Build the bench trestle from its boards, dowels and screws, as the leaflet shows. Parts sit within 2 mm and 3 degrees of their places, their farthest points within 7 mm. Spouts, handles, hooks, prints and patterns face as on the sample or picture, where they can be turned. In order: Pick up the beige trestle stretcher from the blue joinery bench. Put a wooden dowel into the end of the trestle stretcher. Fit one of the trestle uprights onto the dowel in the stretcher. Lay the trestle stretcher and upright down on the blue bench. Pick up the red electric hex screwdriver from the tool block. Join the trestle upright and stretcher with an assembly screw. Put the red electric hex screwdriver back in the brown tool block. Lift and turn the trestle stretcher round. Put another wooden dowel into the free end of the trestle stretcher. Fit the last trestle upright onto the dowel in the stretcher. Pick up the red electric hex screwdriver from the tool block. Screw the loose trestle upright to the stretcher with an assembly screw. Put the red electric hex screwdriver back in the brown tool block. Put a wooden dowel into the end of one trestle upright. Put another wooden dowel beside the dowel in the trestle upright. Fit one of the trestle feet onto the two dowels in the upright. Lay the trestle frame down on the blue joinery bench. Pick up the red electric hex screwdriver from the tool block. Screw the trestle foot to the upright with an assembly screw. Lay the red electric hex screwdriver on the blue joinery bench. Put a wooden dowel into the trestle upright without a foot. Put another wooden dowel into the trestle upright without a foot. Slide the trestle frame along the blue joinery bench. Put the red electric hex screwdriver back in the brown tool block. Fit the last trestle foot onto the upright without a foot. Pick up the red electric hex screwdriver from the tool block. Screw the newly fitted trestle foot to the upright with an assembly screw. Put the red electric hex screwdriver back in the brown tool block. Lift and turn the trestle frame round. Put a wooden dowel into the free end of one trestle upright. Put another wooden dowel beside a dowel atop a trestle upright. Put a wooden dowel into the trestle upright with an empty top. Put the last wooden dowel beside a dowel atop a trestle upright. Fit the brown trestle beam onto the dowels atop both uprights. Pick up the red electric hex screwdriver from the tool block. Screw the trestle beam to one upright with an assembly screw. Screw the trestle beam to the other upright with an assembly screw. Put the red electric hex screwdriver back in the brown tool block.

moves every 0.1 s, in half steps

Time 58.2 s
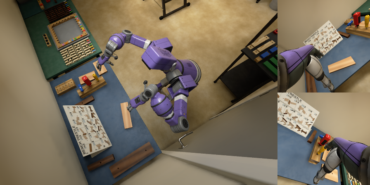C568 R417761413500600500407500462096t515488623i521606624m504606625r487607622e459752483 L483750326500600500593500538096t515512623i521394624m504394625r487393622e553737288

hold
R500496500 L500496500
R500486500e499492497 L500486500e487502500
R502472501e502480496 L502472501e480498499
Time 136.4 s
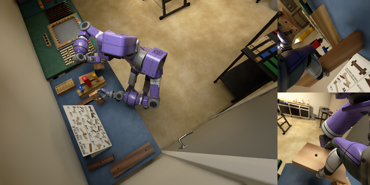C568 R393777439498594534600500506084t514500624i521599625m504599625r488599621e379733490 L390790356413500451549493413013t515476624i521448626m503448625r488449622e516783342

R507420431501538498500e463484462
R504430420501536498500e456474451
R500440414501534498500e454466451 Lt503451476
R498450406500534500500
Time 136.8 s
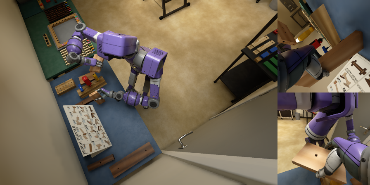C568 R394763422508594534598499480084t514500624i521599625m504599625r488599621e370728481 L390790356413500450549494413013t515476624i521448626m503448625r488449622e516783342

R498460402500534500500t502538497
R498468397500534500500
R497476394500534500500
R500482394500532500500
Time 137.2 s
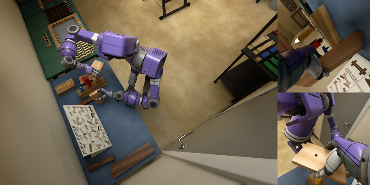C568 R394757403515594532591500459084t514500624i521599625m504599625r488599621e361719467 L390790356413500450549493413013t515476624i521448626m503448625r488449622e516783342

R501486396498530499500
R499488395498530499500
R498488393500532500500
R498488393499530502500
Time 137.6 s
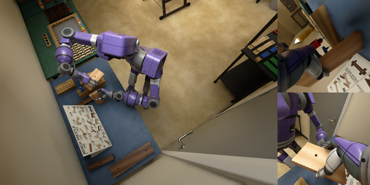C568 R395753378523593528578500437084t514500624i521599625m504599625r488599621e357711452 L390790356413500450549494413013t515476624i521448626m503448625r488449622e516783342

R497488394497530501500e492476430
R495492393497530501500
R493498394499530502500
R493502399499528502500
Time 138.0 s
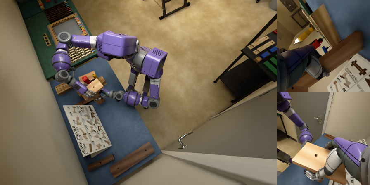C568 R394751355528593523563500422084t514500624i521599625m504599625r488599621e356705437 L390790356413500450549494413013t515476624i521448626m503448625r488449622e516783342

R492506408500524500500t503538497i499480502m500489500r500493502
R492510430497518501500
R494510452497514501500 Li497535479m502512494
R495506475499508502500r500495501
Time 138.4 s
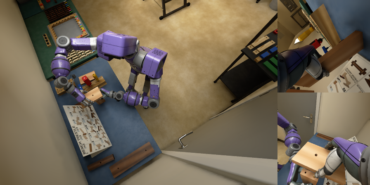C568 R393753342531593519553499415084t515500624i521599625m504599625r488599622e357703426 L390790356413500450549494413013t514476624i521448626m501448625r488449622e516783342

hold
Lm504513493
hold
R498500504
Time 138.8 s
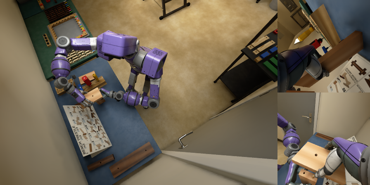C568 R393753341531593518552500415084t515500624i521599625m504599625r488599622e357703425 L390790356413500450549493413013t514476624i521448626m501448625r488449622e516783342

R496504516
R494506533499500502500
R493508546498498504500
R493510551t500538496
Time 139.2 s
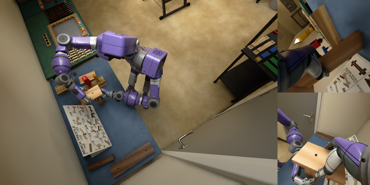C568 R392755349529594518553500415084t515500624i521599625m504599625r488599622e356704431 L390790356413500451549493413013t514476624i520448626m501448625r488449622e516783342

R492514541499498502500
R494518528
R497518514
R500516504 Lm504514492
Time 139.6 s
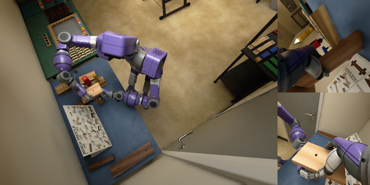C568 R391758354528594517553500415084t515500624i521599625m504599625r488599622e356706438 L390790356413500450549493413013t514476624i520448626m501448625r488449622e516783342

R500514500
R500512500
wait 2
R498504499
hold
Rt501544494i500475502m500486500r501494501
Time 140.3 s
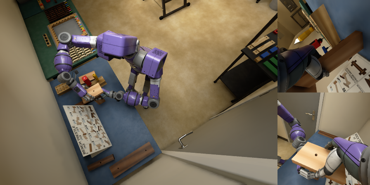C568 R391760354528594517553500415084t515500624i521599625m504599625r488599622e356707438 L390790356413500450549493413013t514476624i521448626m502448625r488449622e516783342

R500510500t502556488i499467501m500482499r501492501
R500518500t503557487i499466501
R498522499
R497524501t502557486m500482499
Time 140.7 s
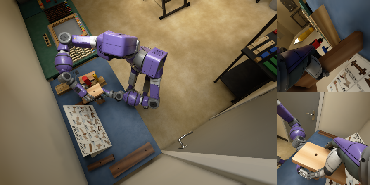C568 R391761354528594517553499415083t516501624i521599625m504599625r488599622e356707437 L391790356413500450550493413013t514476624i521448626m502449625r488449622e516783342

R497528501r500492501
R499530502
R497534501t503558487m500483500
R496536503
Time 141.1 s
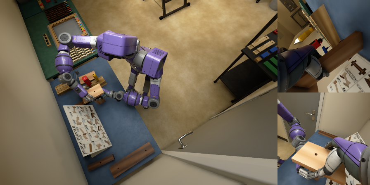C568 R391763354529594516553498415083t518501624i521599625m504599625r488599622e356708437 L391790356413500450550493413013t515477624i520448626m502449625r488450622e516783342

R496534503504500502500
R498528504
hold
hold
R498514504504496502500
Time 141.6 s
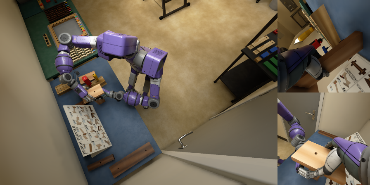C568 R391764354528595516553498416083t520501624i522599625m505599625r488598622e356708437 L391790356413500450550493413013t514477624i520448626m502449625r488450622e516783342

R498506504504492502500t499545494i499474502m500487500r500494501
R499504502t499516501i500491502m500495501r500498500
Rt500499500i501500500m501500500r500501500
Rt500499500i501501500m501501500r500502500
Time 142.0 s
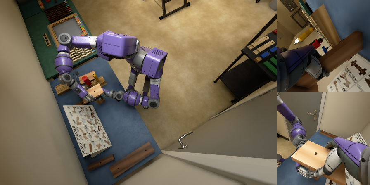C568 R391764354528595517556499417086t520499624i521601625m504599625r488599622e356708437 L391790356413500450550493413013t514476624i520448626m502449625r488449622e516783342

Rt500499500i500501500m500502500r501502500
Rt500499500i500502500m500502500r501503500
Rt499495499i500503499m500506500r500506500
Rt497488498i500503499
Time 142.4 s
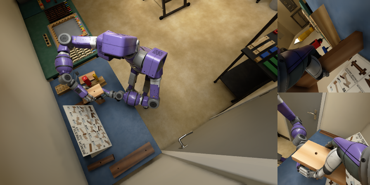C568 R391764354527595518556500417093t520496624i522605624m505603625r489603622e356708436 L391790356413500450550493413013t514476624i520448626m502449625r488449622e516783342

Rt496490498m500504500r499504500
Rt497495499
Rt498500500i499500500
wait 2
Rm499500500
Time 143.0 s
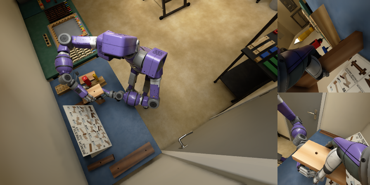C568 R391764354527595518556500417096t516487623i521607624m504607625r488607622e356708436 L390790356413500450549493413013t514476624i520448626m502449625r488449622e516783342

hold
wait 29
R493480496
R486460492499500502500t499508502i500491502m500497500r500497500
R482458491489506508500t499514502i500486502m500491500r500492500
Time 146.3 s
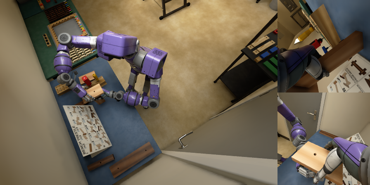C568 R390760354527595518556500417096t515489623i521605624m504606625r488606622e356706436 L390790356413500450549493413013t514477624i520448626m502449625r488449622e516783342

R480468491480512517500t500516501i500484501m500488500r500489500
R478474495474514520500t500512500i500488500m500488500r500489500
R480478496472514519500t500508500i500496500m500488500r500489500
R478480495471516521500i500496500m500495500r500490500
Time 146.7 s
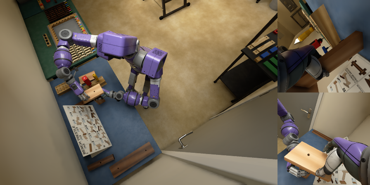C568 R385754352515599499549492413069t515506625i521588625m504591625r488592622e356706445 L390790356413500450549493413013t514477624i520448626m502449625r488449622e516783342

R475482496473516522500t500503500m500495500r500496500
R475480496474516520500t500505500m500499500r500497500
R474480498472516519500t501519498i500491500m500495500
R472480497472518519500t500502500i500497500m500499500 Lm503514491
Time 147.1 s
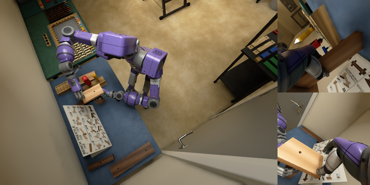C568 R379750350498597478540480411057t515514625i521584625m504587625r488586622e358709455 L391790356413500450549493413013t514477624i520448626m502449625r488449622e516783342

R471480498472518519500t500495500i500502500m500499500
R471480498473518517500
R470482500473518517500
R471482503474518520500
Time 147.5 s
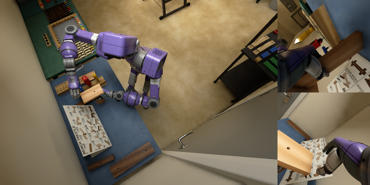C568 R372745349481589459531466411061t515509625i521585625m504586625r488586622e360715463 L390790356413500450549493413013t514477624i520448626m503449625r488449622e516783342

R471484503474516520500
R472484506473512522500
R472486510473506524500
R473488513473502529500
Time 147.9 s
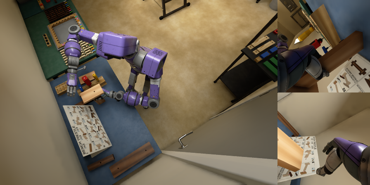C568 R366741350464575445530454417062t515509625i521586625m504586625r488586622e363721470 L390790356413500450549493413013t514477624i520448626m503449625r488449622e516783342

R474490515473500529500e521530538
R477492522473500529500
R480496525474502527500
R481498531474502527500
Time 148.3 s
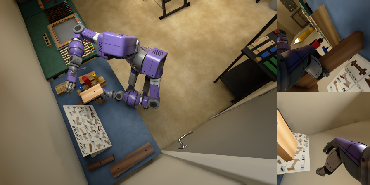C568 R360738354450555433540446426062t515509625i521586625m504586625r488586622e368729478 L390790356413500450549493413013t514477624i520448626m503449625r488449622e516783342

R484502534474500527500
R487506541475498530500
R492512545476496528500
R493516551481488526500
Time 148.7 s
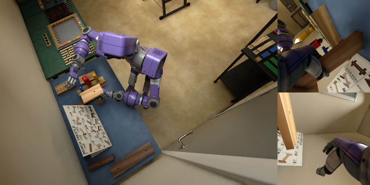C568 R357739362442530424552442437062t515509625i521586625m504586625r488586622e380745487 L390790356413500450549493413013t514477624i520448626m503449625r488449622e516783342

R494518554486478526500
R495520556489474526500
R496522559490474524500
R499524561490476524500
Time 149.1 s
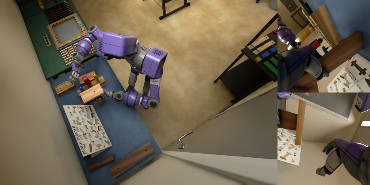C568 R357742374452512413572449454062t515509625i521586625m504586625r488586622e390748495 L390790356413500450549493413013t514477624i520448626m503449625r488449622e516783342

R501528562489476526500
R501532562489474526500
R500534559490474527500
R501536557493472521500
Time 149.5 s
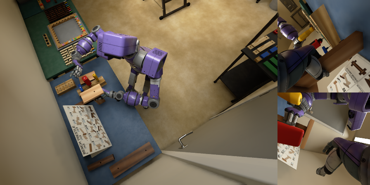C568 R359748387468496405588462472062t515509625i521586625m504586625r488586622e396751497 L390790356413500450549493413013t514477624i520448626m503449625r488449622e516783342

R500538555496468516500
R500542552499466515500
R500544547501466514500
R500548538503464515500
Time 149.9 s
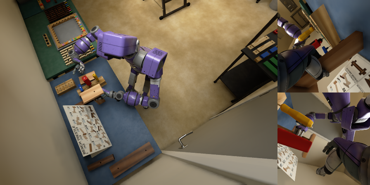C568 R361757399492492401596472495062t515509625i521586625m504586625r488586622e392750495 L390790356413500450549493413013t514477624i520448626m503449625r488449622e516783342

R501552532502464517500 Lt505450476
R502556522501466519500
R504558514501470519500
R508564506502470522500
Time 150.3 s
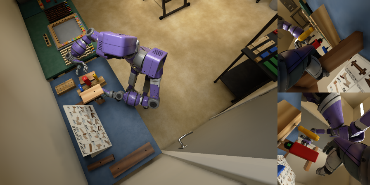C568 R363770405518494402597485519062t515509625i521586625m504586625r488586622e383749488 L390790356413500450549493413013t515477624i520448626m503449625r488449622e516783342

R510564498501472523500
R508556493502476522500e467494464
R508544493503482515500
R505524496502490508500
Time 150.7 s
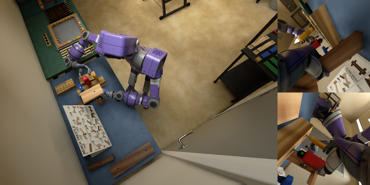C568 R366782404536499407593499536062t515509625i521586625m504586625r488586622e376749480 L390790356413500450550493413013t515477624i520448626m503449625r488449622e516783342

hold
hold
R498500499
hold
hold
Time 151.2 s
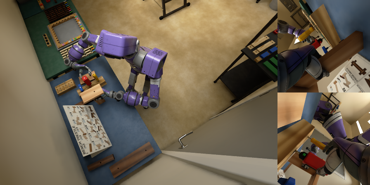C568 R366783404538500407593500538062t515509625i521586625m504586625r488586622e375749479 L390790356413500450549493413013t515477624i520448626m503449625r488449622e516783342

R504500480
R510498460502502501500
R517498446
R521500443t500502500i500497500m500497500r500498500
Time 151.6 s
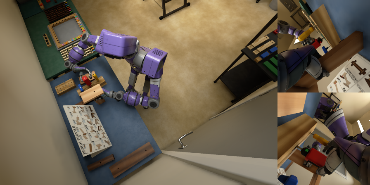C568 R368783397537500407593500537062t515509625i521586625m504586625r488586622e374750477 L390790356413500450549493413013t515477624i520448626m503449625r488449622e516783342

R521500443t500504500i500495500m500495500r500495500
R520500449t500504500m500495500
R516502457t500504500i500495500m500495500r500495500
R513502466t500504500i500495500m500495500r500495500
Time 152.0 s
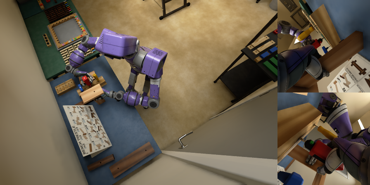C568 R372783385537500407593500537051t515513625i521580625m504579625r488580622e373754473 L390790356413500450550493413013t515477624i520448626m503449625r488449622e516783342

R507500479t500504500i500495500m500495500r500495500
Rt500504500i500495500m500495500r500495500
R500500500t500504500i501495500m500495500r500495500
Rt500504500i501495500m500495500r500494500
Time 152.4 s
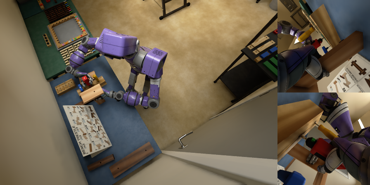C568 R373783383537500407593500537040t515518625i521573625m504573625r488574622e373755472 L390790356413500450549493413013t515477624i520448626m503449625r488449622e516783342

Rt500504500i500495500m500495500r500494500
Rt500505500i500495500m500495500r500494500
Rt500505500i500495500m500495500r500494500
Rt500505500i500495500m500495500r500494500
